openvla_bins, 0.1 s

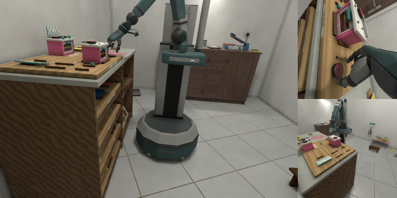R -238 -315 1104, -29 75 59, -73 22 -64, 36, tips 15 11 124, 16 82 125, 6 43 74. Base. Camera 1012, 6 -92 -39

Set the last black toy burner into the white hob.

128 128 128 128 128 128 97 128 128 128 128 128 128 128 128 128 128 128 128
